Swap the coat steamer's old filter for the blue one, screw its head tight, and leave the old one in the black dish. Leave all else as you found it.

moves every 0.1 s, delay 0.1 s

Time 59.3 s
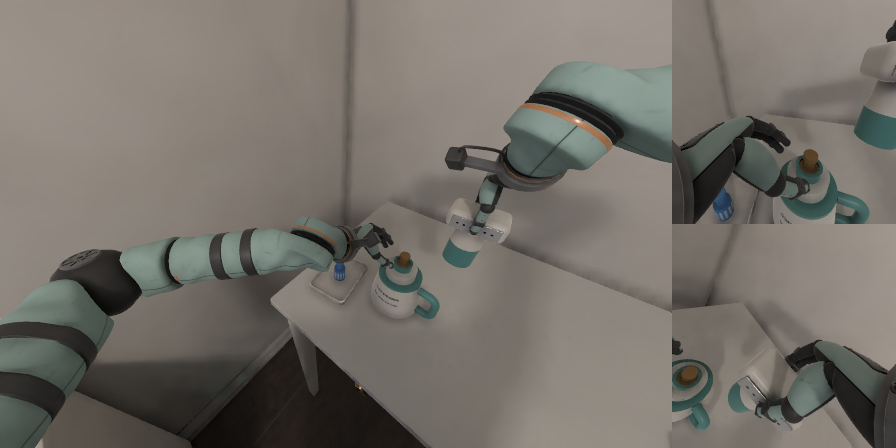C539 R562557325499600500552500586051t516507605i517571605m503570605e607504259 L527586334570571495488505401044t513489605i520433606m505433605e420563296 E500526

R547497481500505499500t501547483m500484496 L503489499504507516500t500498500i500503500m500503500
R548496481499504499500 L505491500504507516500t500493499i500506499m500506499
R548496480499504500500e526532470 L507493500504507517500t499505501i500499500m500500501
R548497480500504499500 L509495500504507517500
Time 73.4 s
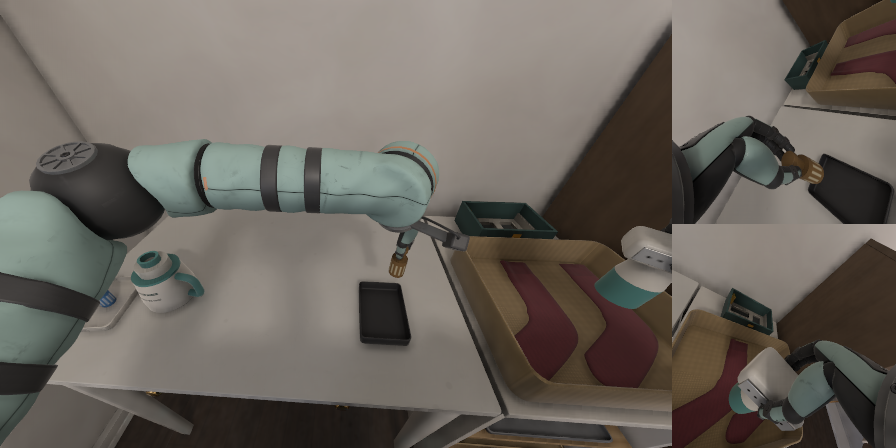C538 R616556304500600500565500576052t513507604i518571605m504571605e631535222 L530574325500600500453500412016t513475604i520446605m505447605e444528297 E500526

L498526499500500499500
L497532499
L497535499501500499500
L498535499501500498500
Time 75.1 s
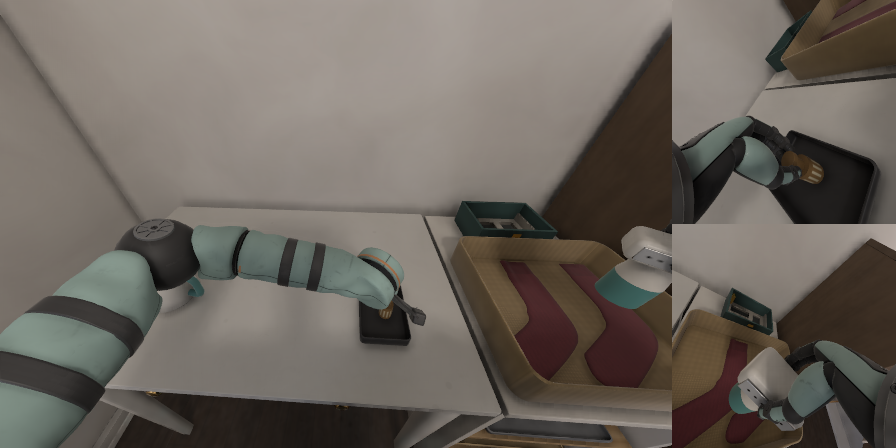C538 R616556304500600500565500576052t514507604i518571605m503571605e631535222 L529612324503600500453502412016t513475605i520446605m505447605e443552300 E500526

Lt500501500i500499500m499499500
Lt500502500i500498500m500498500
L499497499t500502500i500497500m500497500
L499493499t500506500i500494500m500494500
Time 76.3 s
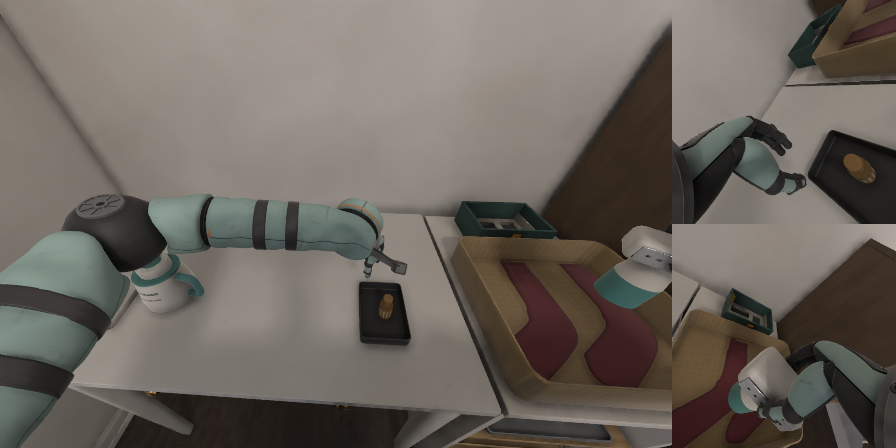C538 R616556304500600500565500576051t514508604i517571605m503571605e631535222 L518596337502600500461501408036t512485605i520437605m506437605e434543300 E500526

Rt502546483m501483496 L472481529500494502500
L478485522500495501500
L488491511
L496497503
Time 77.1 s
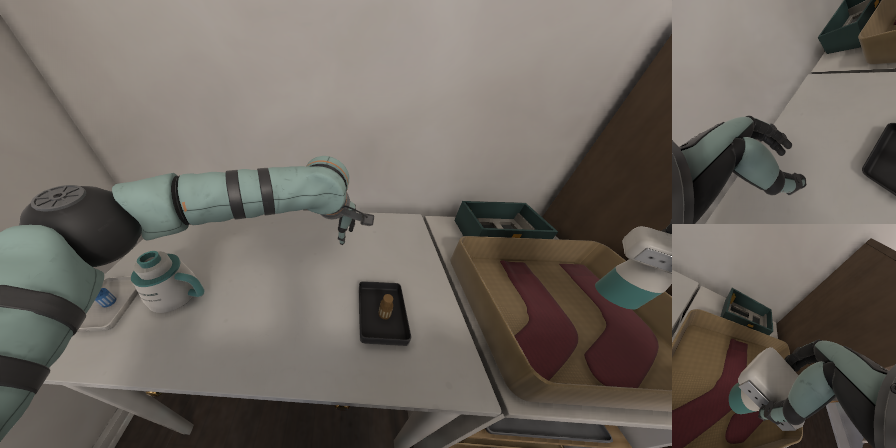C538 R616556304500600500565500576051t512508604i518571605m503571605e631535221 L505588352500600500469500405036t512485605i520437605m506437605e429540299 E500526

B505510518
B508518530
B511525542
B514531553
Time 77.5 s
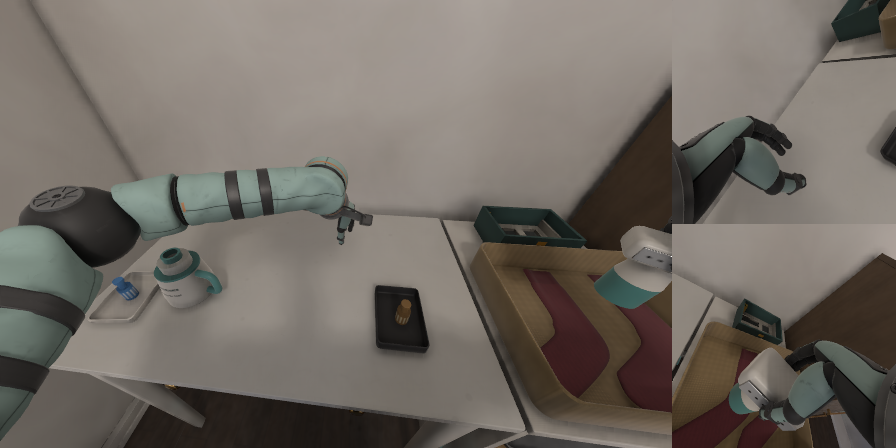C538 R615556305500600500565500576051t511508604i518571605m503572605e631535220 L504588352500600500469500405036t512485605i520437605m506437605e430540300 E500526

B516535561
B517539567
L500497497 B517542572
B518543574
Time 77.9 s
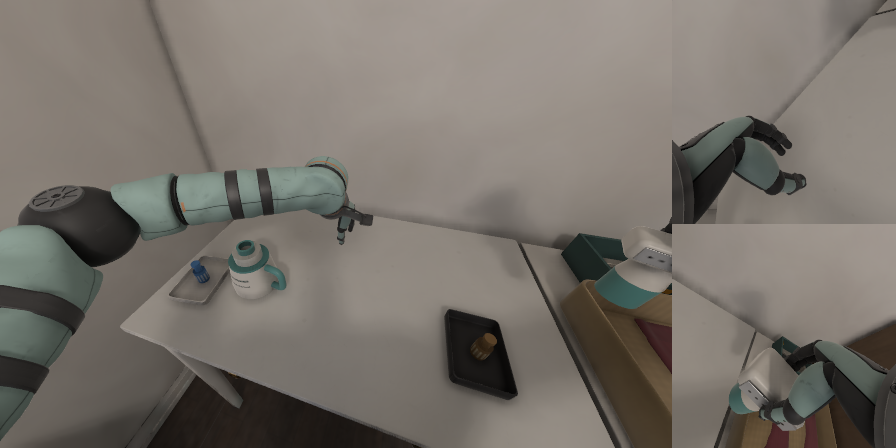C538 R615556304500600500565500576051t511508604i518571605m503572605e633535216 L505588352500600500469500405036t512485605i520437605m506437605e433540299 E500526

B518543574
B518542571
B516539566
Rt506546483 B515534559
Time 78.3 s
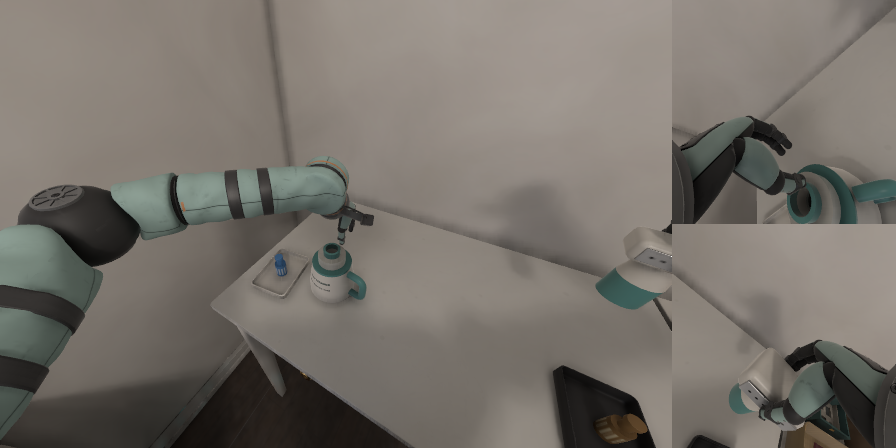C539 R616556304500600500565500576051t511508604i518571605m503572605e634535216 L505588352501600500469500405036t512485605i520437605m506437605e434539299 E500526

B513529550
B510523540
B507516528
B504509515
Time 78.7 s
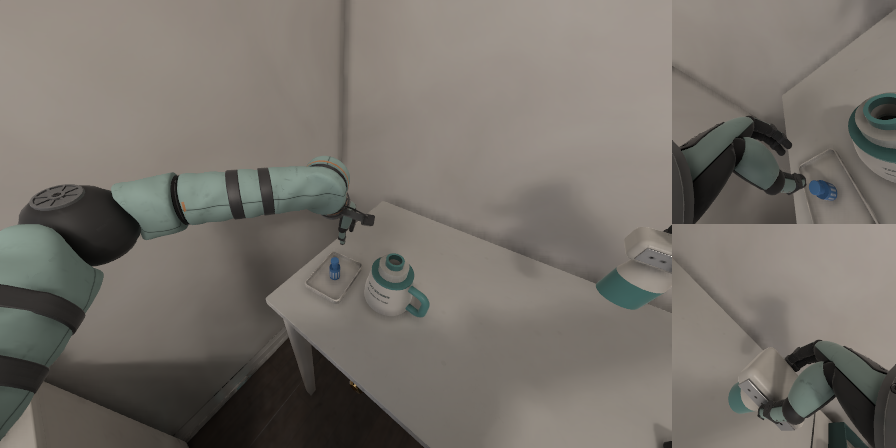C539 R616555304501600500565500576052t513508604i518571605m503571605e633536219 L506588351501600500469500405036t512485605i520437605m506437605e432539298 E500526

hold
hold
hold
hold
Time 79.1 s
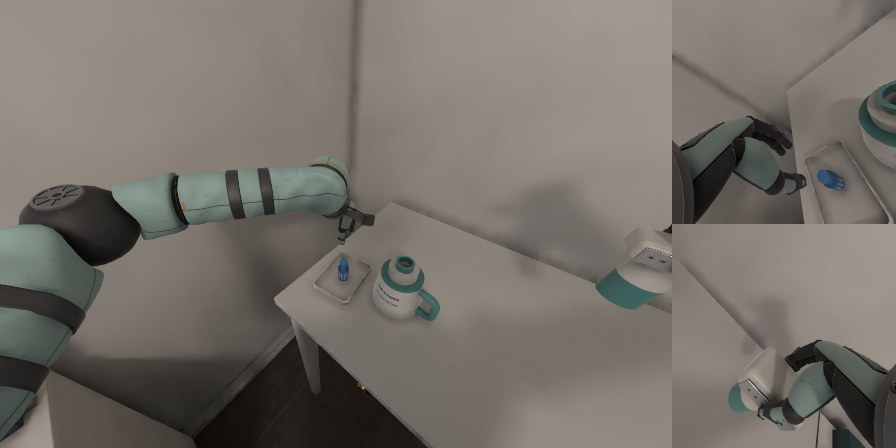C538 R616556304500600500565500576052t513508604i518571605m503571605e631536221 L505587352500600500469500405036t512485605i520437605m506437605e429539299 E500526

hold
hold
hold
hold
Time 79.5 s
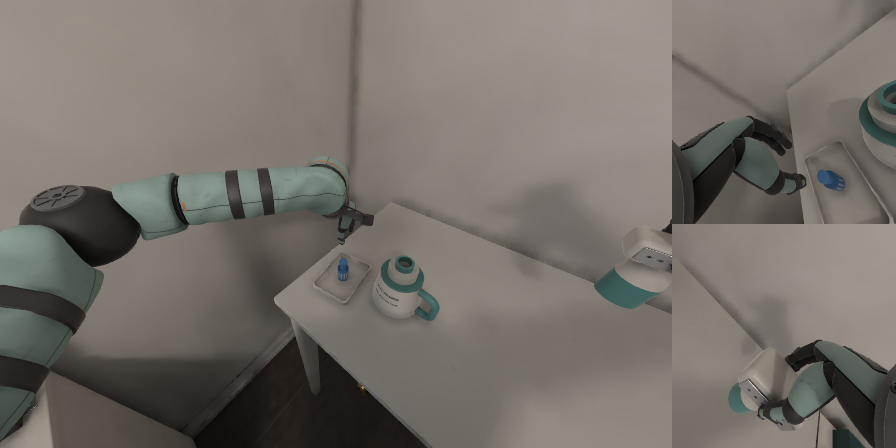C538 R616556304500600500565500576052t513508604i518571605m503571605e631535221 L505588352501600500469500405036t512485605i520437605m506437605e429540299 E500526

L499512499
L498526499
L497533499
L497535500
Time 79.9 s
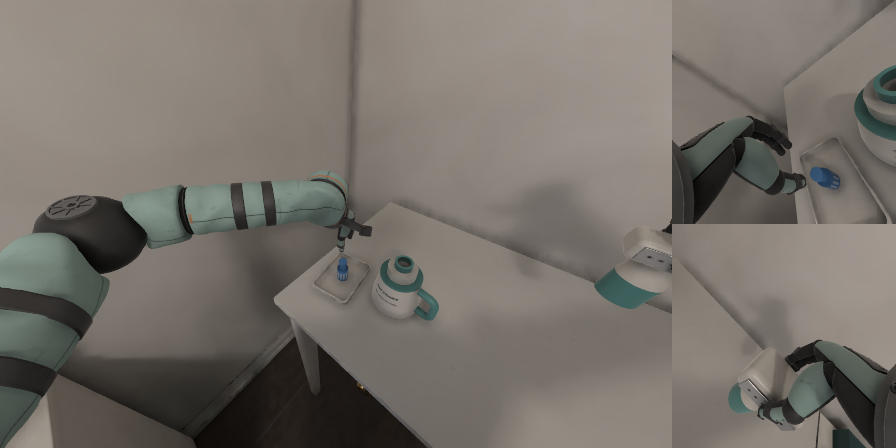C538 R616556304500600500565500576052t513508604i518571605m503571605e631535222 L505596352500600500469500405036t512485605i520437605m506437605e429543299 E500526

L498533499
L498528499
L499520498
L499512498
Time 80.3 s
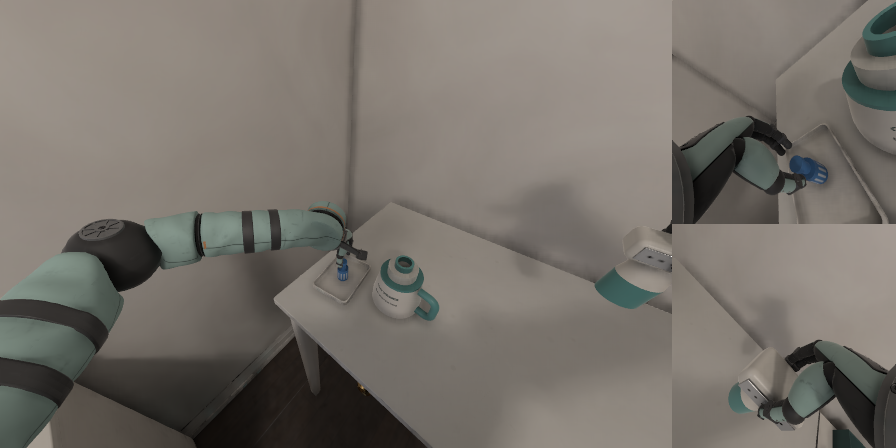C538 R616556304500600500565500576052t513508604i518571605m503571605e631535221 L504610352500600500469500405036t512485605i520437605m506437605e429552299 E500526

L499505499
hold
hold
L498498499500499500500t501496500i500503500m500502500
L498498499500498500500t501490500i500508500m500508500
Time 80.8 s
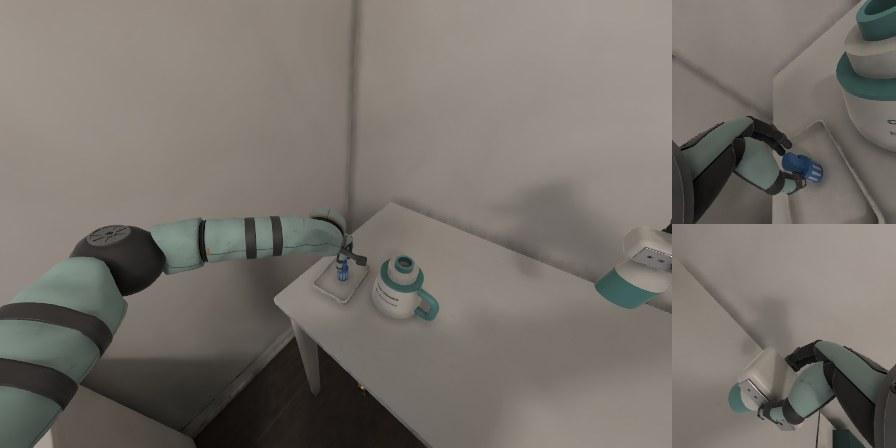C538 R616556304500600500565500576052t513508604i518571605m503571605e631535221 L504613352500600500469500405036t512485605i520437605m506437605e429554300 E500526

Lt500487500i500512500m500512500
Lt500488500i500512500m500512500
Lt500496499i500502500m500501500
Lt501492497i499502498m499501498
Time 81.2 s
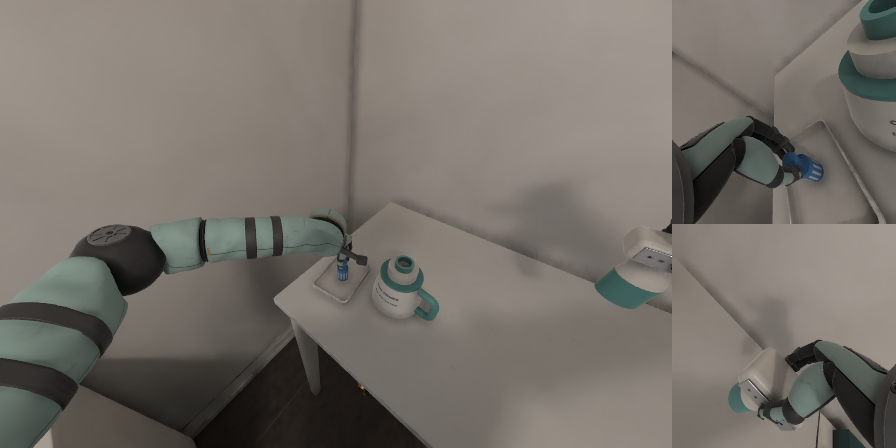C538 R616556304500600500565500576052t513508604i518571605m503571605e631535222 L504612352500600500471500404017t513476605i520446606m506446606e429554300 E500526

Lt501488496i499503498m499503498
L499497499i499505498
L499490499i499506498m500505498
L500481499
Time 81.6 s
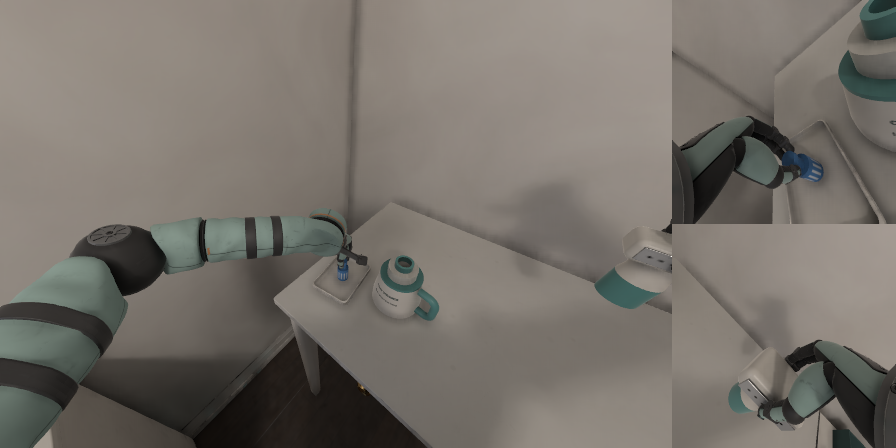C538 R616556304500600500565500576052t513508604i518571605m503571605e631535221 L504612352500600500471500404016t513474604i520445605m505445605e429554300 E500526

L502469498
L504458496i499506499
L507451495500501500500e505471499
L510448494500502500500
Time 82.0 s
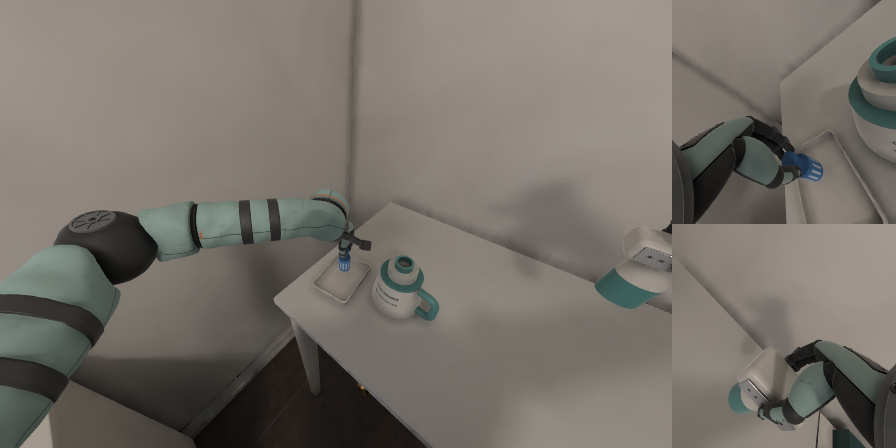C538 R616556304500600500565500576052t513508604i518571605m503571605e631535221 L505600352500600500471500404016t513474604i520446605m505446605e429547299 E500526

L513448493500502500500
L517452491500503500500
L528466486500505500500
L540481481500506500500
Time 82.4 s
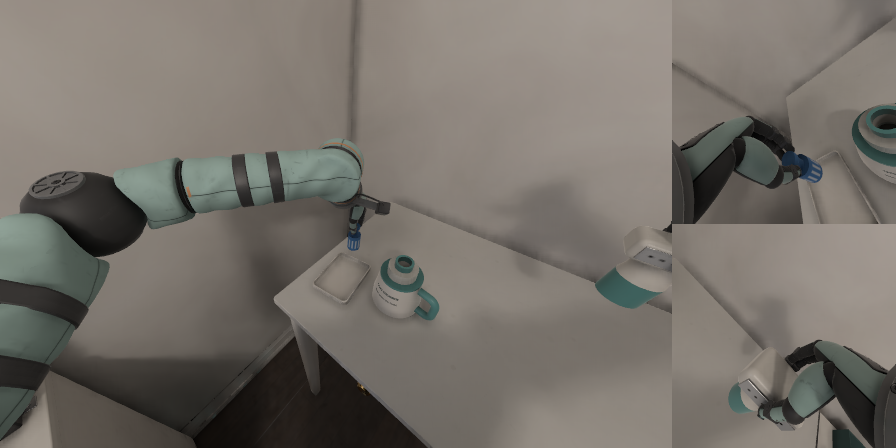C538 R616555304500600500565500576052t513508604i518571605m503571605e631535221 L512578349500600500467500406015t513474604i520446605m505446605e434534298 E500526

L546492478500507500500
L546497478501507500500
L538499481501506500500
L528499485500505499500
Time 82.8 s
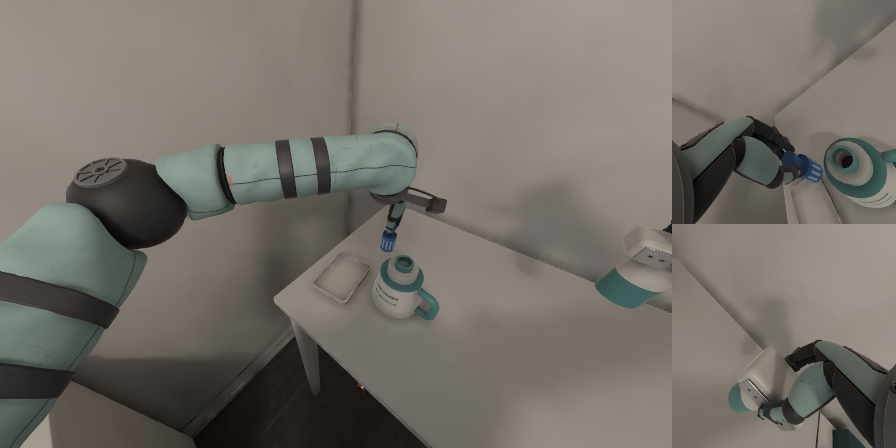C538 R616556304500600500565500576052t513508604i518571605m503571605e631535221 L531573340499600500458500409015t513474604i520446605m505446605e449532298 E500526

L515498491500503499500
hold
hold
L498499499
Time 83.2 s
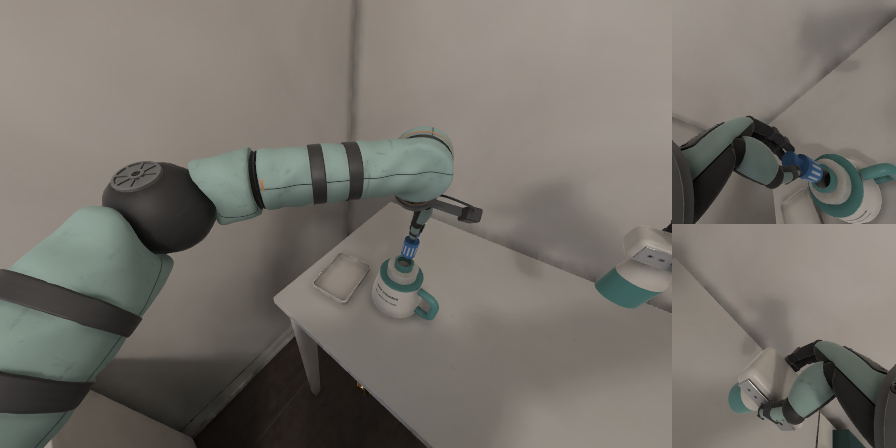C538 R616556304500600500565500576052t513508604i518571605m503571605e630535222 L539573337500600500454500411015t513474604i520446605m505446605e455532297 E500526

hold
hold
L496503498499500498500
L494508497498500497500
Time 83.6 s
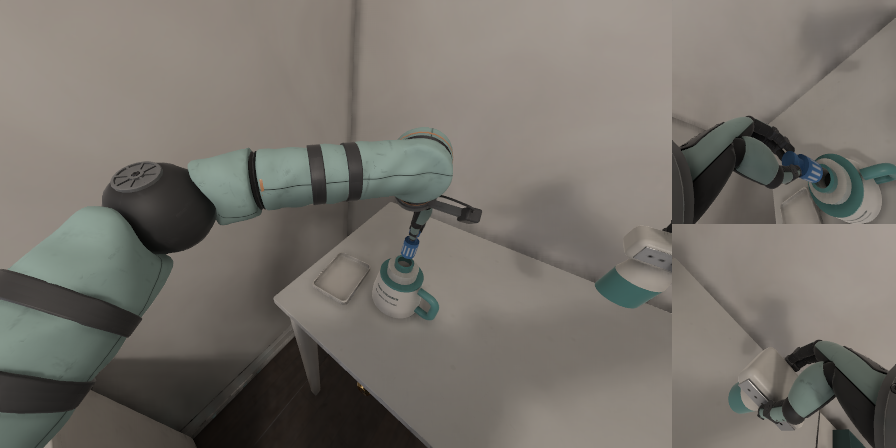C538 R616556304500600500565500576052t513508604i518571605m503571605e631535222 L539574337500600500454500411015t513474604i520446605m505446605e455532297 E500526

L495509498499500498500
L498508499
L499507499
L499507498
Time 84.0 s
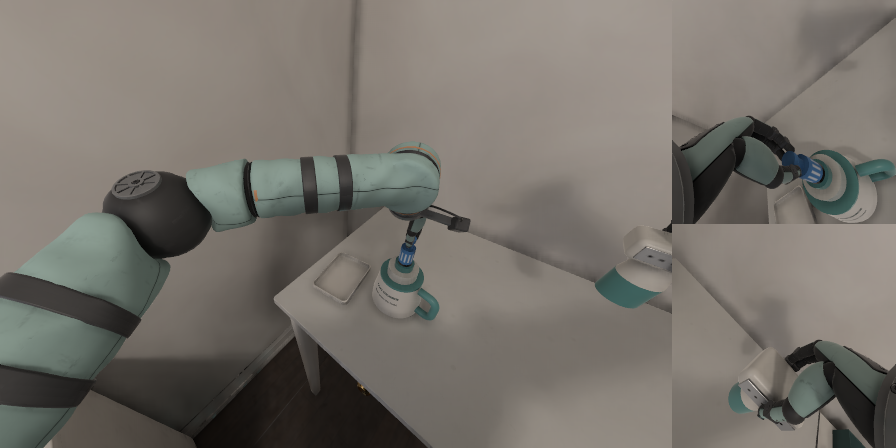C538 R616555304500600500565500576052t513508604i518571605m503571605e631535222 L538578336503600498454500411015t513474604i520446605m505446605e453535298 E500526

L499504498
hold
hold
hold
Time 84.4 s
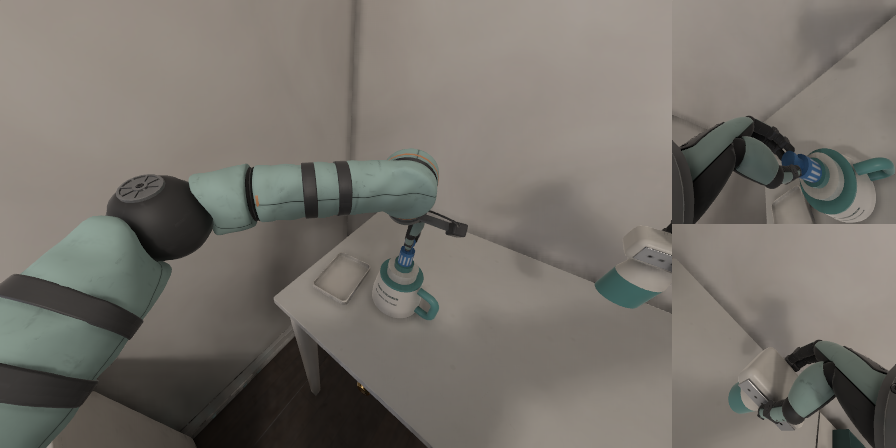C538 R616556304500600500565500576052t513508604i518571605m503571605e631535222 L538580336503600498454500411015t513474604i520446605m505446604e453536298 E500526

L499507499t501485495i499509497m500506498
L499514499t501483494i499510497m500507498
L499518499t501482494m500508498
L499521499i498510497
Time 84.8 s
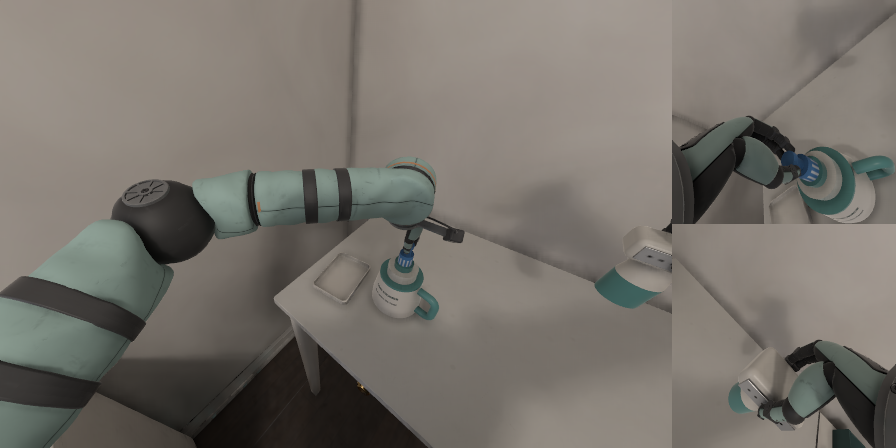C538 R616556304500600500565500576052t513508604i518571605m503571605e631535222 L538584337503600498454500411015t512473604i521447605m505446605e453538299 E500526

L499520499
L499515498
L499509498
hold
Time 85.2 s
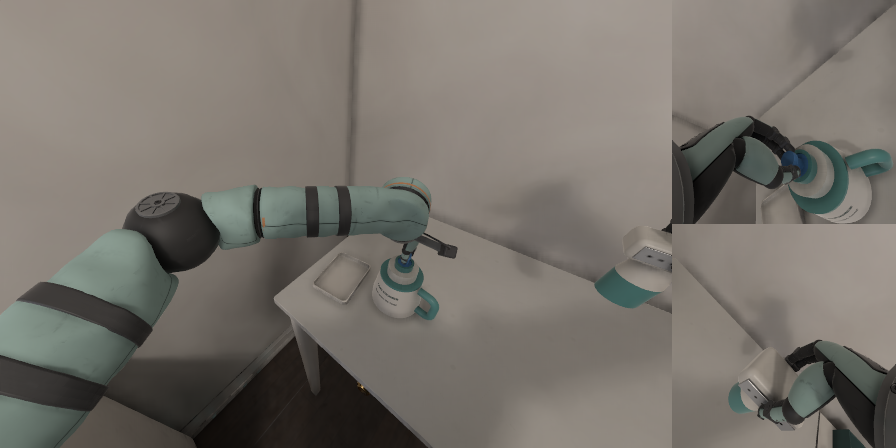C538 R616556304500600500565500576052t513508604i518571605m503571605e631535222 L538590336503600498454500411015t512473604i520447605m506446605e453542299 E500526

Rt503546483i499469493m501482496
hold
R498498500 Lt502486496i499507498m500506498
R491498503 L499502500500501500500t501495499i500503499m500502499
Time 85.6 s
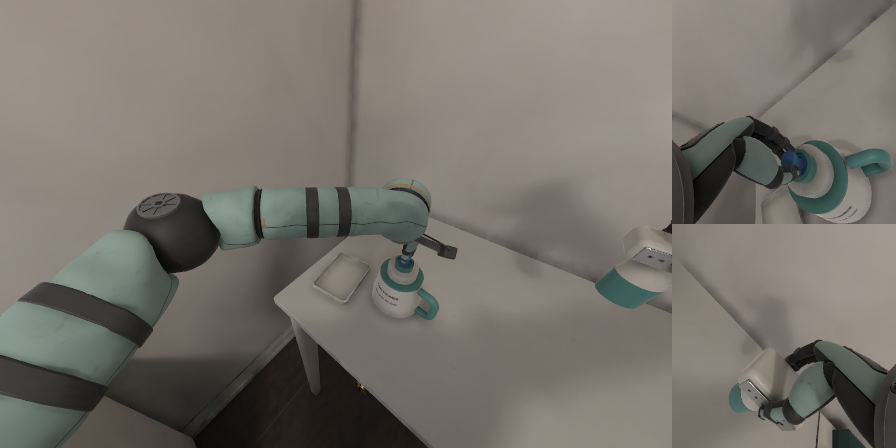C538 R616556305500600500565500576052t512508604i517571605m504571605e631535222 L538590336503600499454500411015t512473604i520447605m506446605e453542299 E500526

R482499506 L499501500500502500500t500501500i500499500m500499500
R475499509500501500500 Lt500501500i500498500m500498500
R470499510 L499500499t500501499i500498500m500498500
R467499510 L499496499t500501500i500497500m500497500e501496499
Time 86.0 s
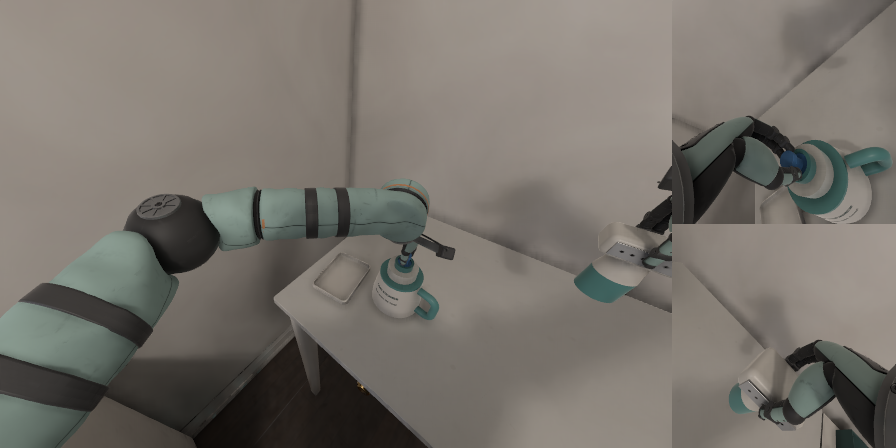C538 R607556308500600500565500576051t512508604i517571605m504571605e630531226 L538591336503600498452500412018t512476605i520445605m506445605e452543299 E500526

R467499510500501500500 L498492498t500506500i500494500m500494500
R468499510 L497483498500499499500t501512500i500489500m500489500
R468499511501501500500 L495477498499497496500t501517499i500485500m500485500
R468499511 L489482499497495491500t501518500i500483500m500483500
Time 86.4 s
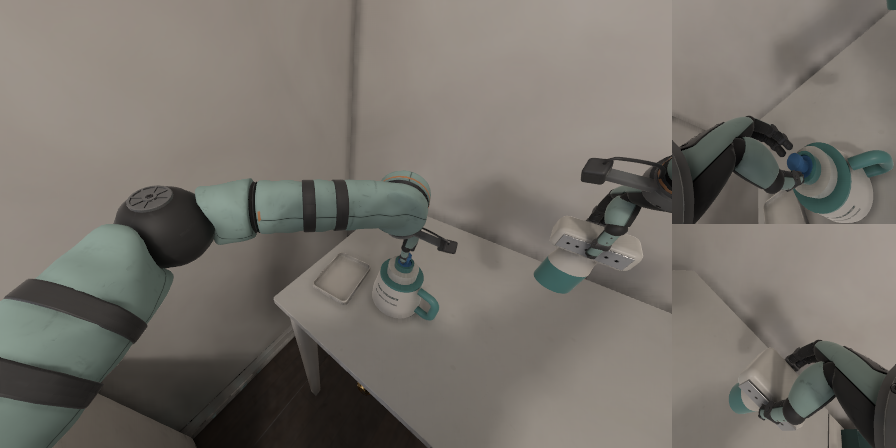C538 R593557313501600500566500575051t512508604i517571605m504571605e626522236 L538586336504600498453500412035t512484605i520437605m506437605e452540299 E500526

R467500511 L483491500496493486500t500518500i500483500m500482500
R467500511500501501500 L481498500496492484500t500515500i499487500m500485500
R467499511 L481500499496493483500
R468499511500501500500 L481501499496493483500i500495500
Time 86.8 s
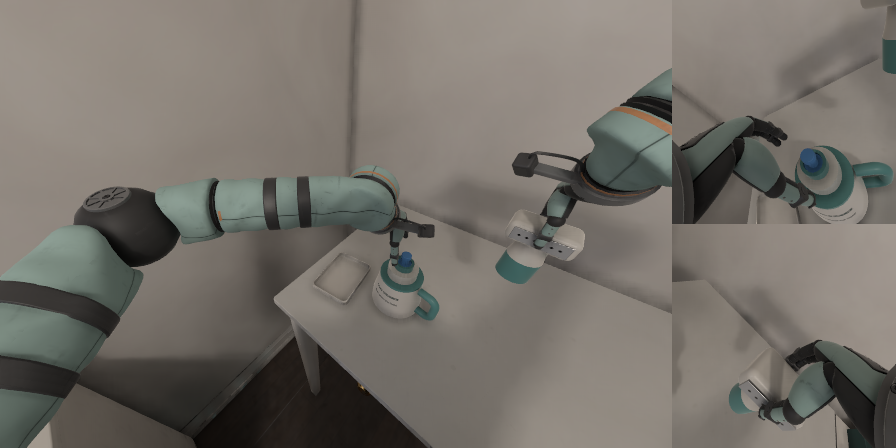C538 R579558318500600500568500574051t512508604i517571605m504571605e619514248 L532583336526596494463504407076t512505605i520417605m506416605e440541300 E500526

R469500510e477486526 L481501499496493484500
R468500510 L482501499496493484500
R468499511501501500500 L483502499496493483500
R468499511 L486504499496493483500
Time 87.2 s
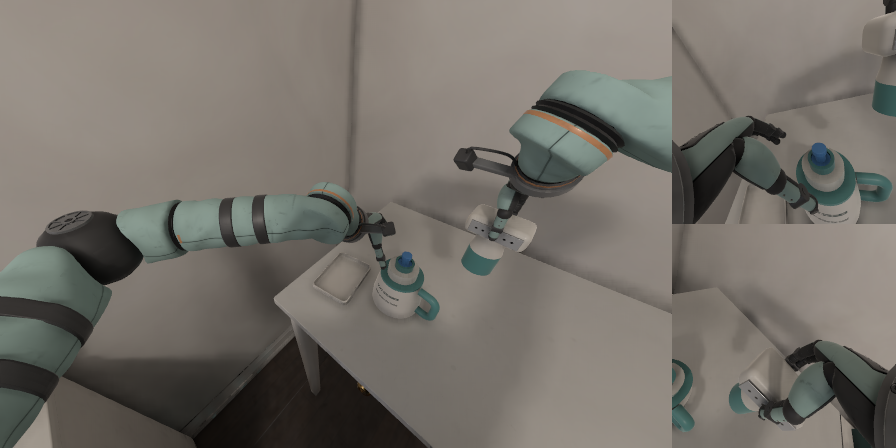C538 R565558324501600499568500573051t512508604i517571605m504571605e610508259 L525584336550586493475506403081t512507604i520414605m506414605e426548299 E500526

R468499511 L489506499496493484500
R469500511500501501500 L492508498496492484500
R469500510 L495510498496492484500
R469500510 L498511498496493483500
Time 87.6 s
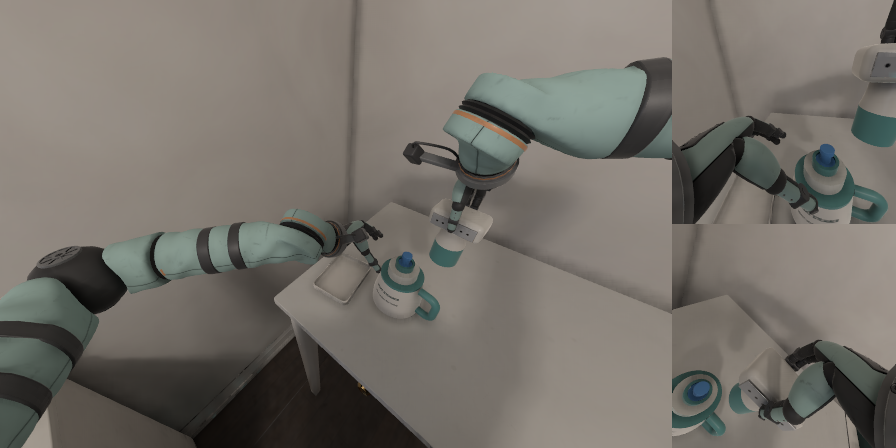C538 R551559329500600499570500572051t512508604i517571605m504571605e599505270 L521587336571570495488505401081t512507604i520414605m506414605e416560296 E500526

R469500510501501500500 L499511498496493484500
R473500509t505546483 L499509499497494486500
R480499506 L499506499498495489500
R490498502 L500503498
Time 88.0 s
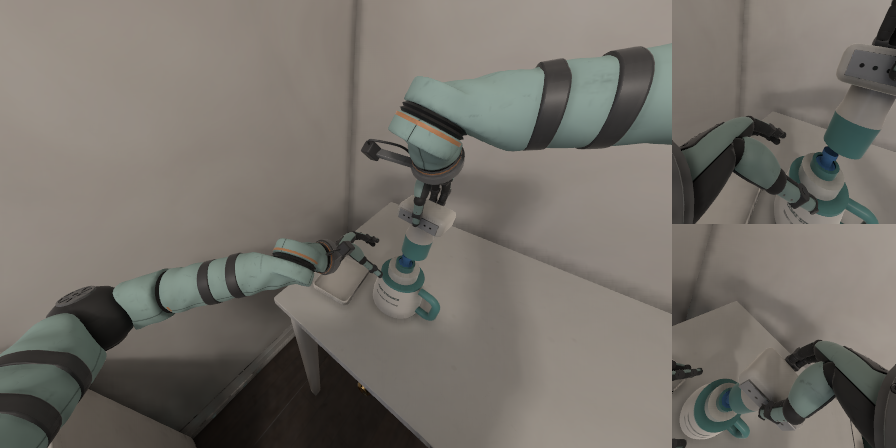C539 R539560334500600500571500571051t512508604i517571605m504571605e587504278 L521591336585553499499500400081t512507604i520414605m506414605e414576291 E500526

R498498500
R501498499
hold
L499499499500500499500
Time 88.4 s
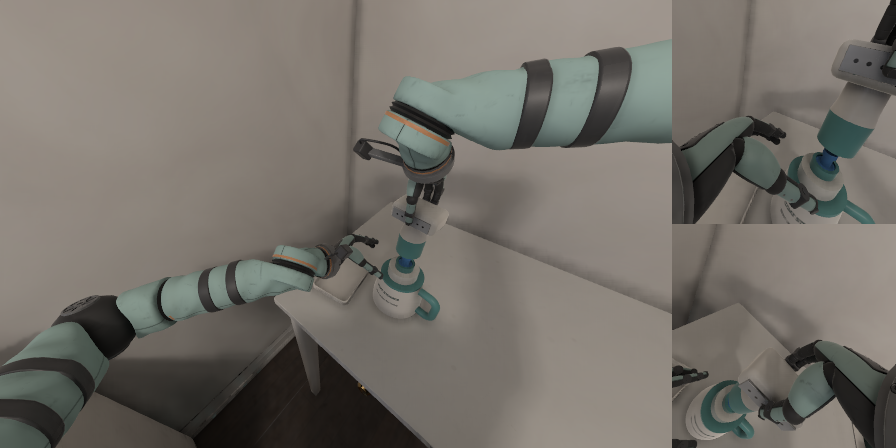C538 R537560335500600500571500571051t512508604i517571605m504571605e584505279 L521592336586550500500500400081t512507604i520414605m506414605e413580290 E500526

hold
L500498499
R501498498
hold
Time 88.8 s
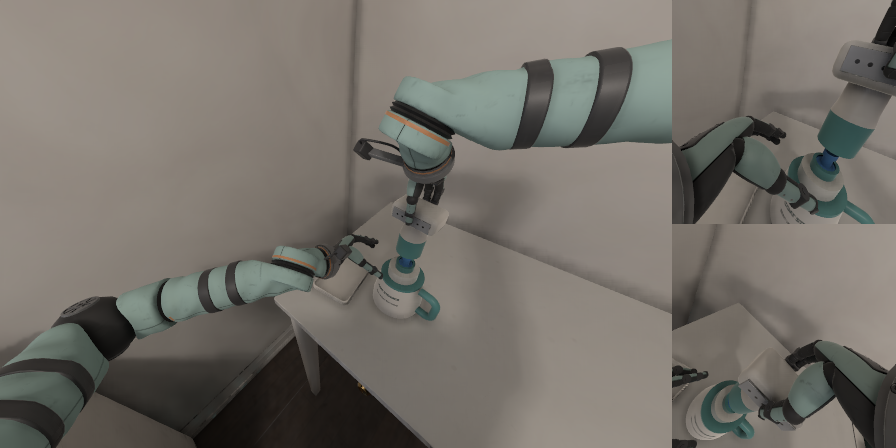C538 R537560335500600500571500571051t512508604i517571605m504571605e584505279 L521592336587549500500500400081t512507604i520414605m506414605e413580289 E500526

hold
hold
R500502499 L507502499t500499500i500502500m500501500
R500507499 L515507499t500496501i500501500m500502500e515504503
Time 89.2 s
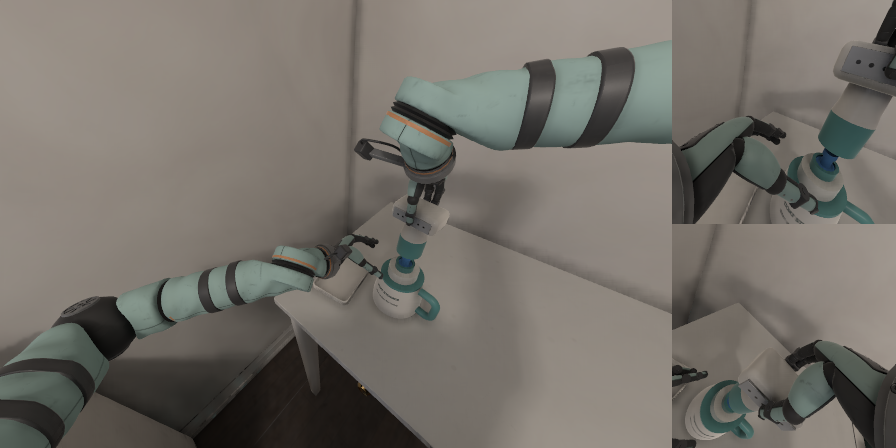C538 R538560335500600500571500571051t512508604i517571605m504571605e585505279 L522592336587550500500500400081t512507604i520414605m506414605e413580289 E500526

R500511499 L521510498t500490502i500503501m500505501
R500514499 L524511498t501500500i500500499m500501500
R500514498 L523511499t500502499
R500513498 L520509499t500505499
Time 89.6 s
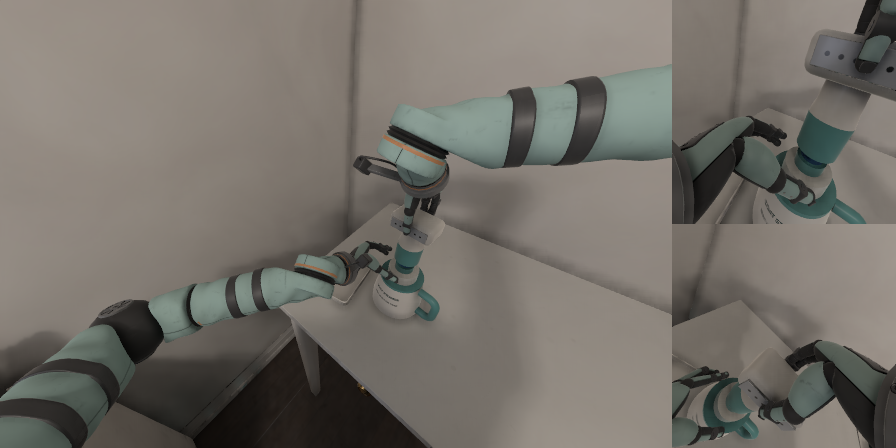C538 R538566335500600500571500571051t512508604i517571605m504571605e585507281 L531598336587550500500500400073t513502605i520416606m506417605e421584291 E500526

R500511499 L515507498
R499508499 L511505498
R499503498 L506503498
Li500496498
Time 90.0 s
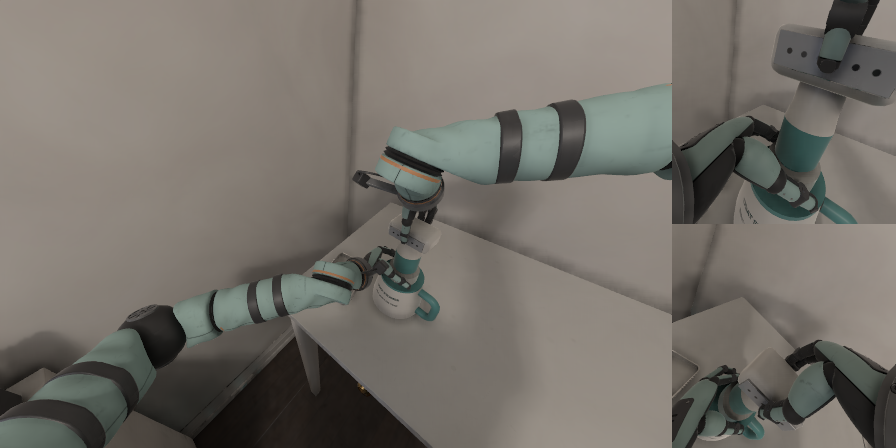C538 R537571335500600500570500571052t513508604i517571605m504571605e585510282 L538601336587550500500500400077t513506605i520418607m506416605e429587290 E500526

Li500496498
Li500496498
Lt500498500i500494498m500503500
R502500500500502500500 L500498499500499500500t500492500i500496499m500509500
R502500501500503500500 L500498499500498500500t500489500m500513500
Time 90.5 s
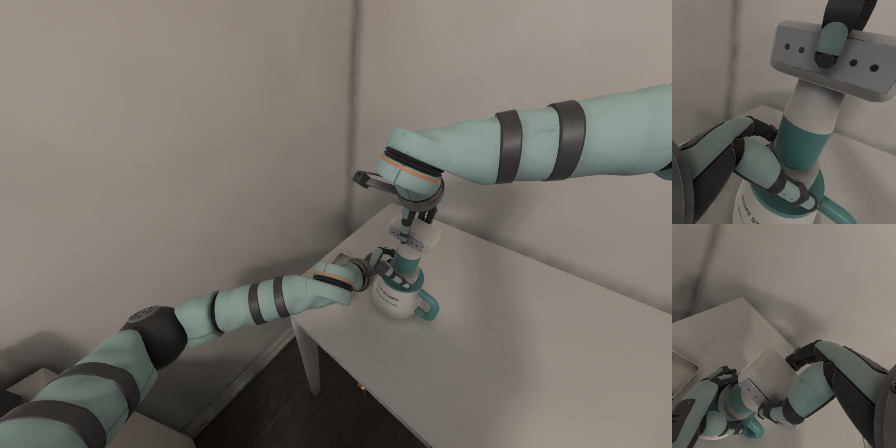C538 R538571335500600500571500571052t513508604i517571605m504571605e585510282 L538601336587550500500500400076t513505605i520415606m506417605e429588290 E500526

L500498499500500500500t500490499m500512500
R502500499499502500500 Lt500490500m500499500
R502500499500509500500 L501498499500501500500t500494500i499504501m500504500
R501500499500519499500 Lt501476499i499513503m499513499
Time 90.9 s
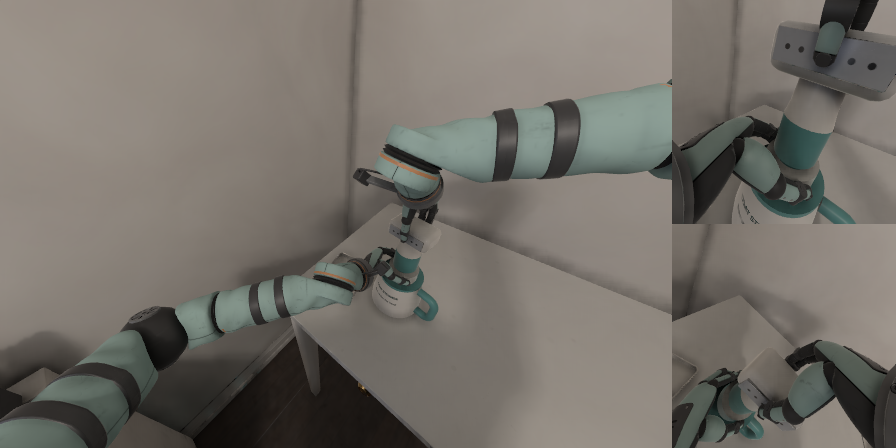C538 R538571336500600500574501567052t513507604i517571605m504571605e585510283 L538601336587550501501500400067t512496604i520413605m506420605e430588290 E500526

R501500500500530499500 Lt503461492i499522503m499524496
R500501501500539500500 L500499499t504456489i499522502m499527495
R500501500500546500500 Lt505456487i499521501m499528494
R501501500500550499500 Lm499528494
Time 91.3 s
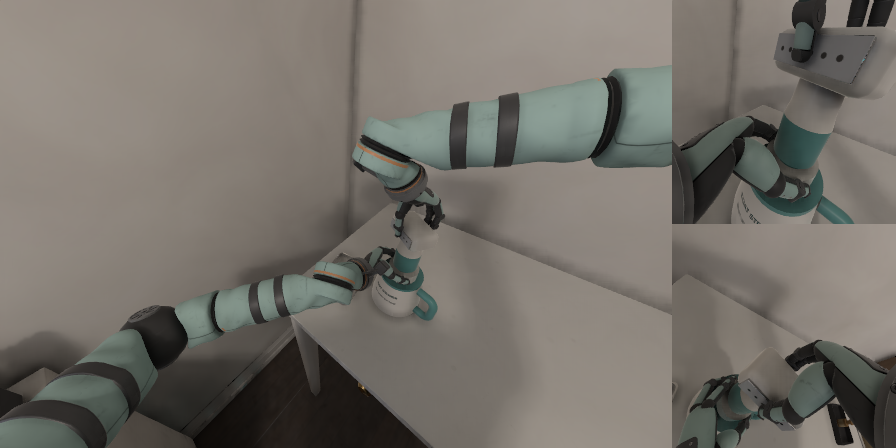C538 R538571336499600500597501524052t513507604i517571605m504571605e575509286 L538601336587549500500500400061t512494605i520421607m506421605e430588291 E500526

R502501500500552499500 Lt505455486
R502501500500553499500
R503501499500553499500
R503501499500553500500
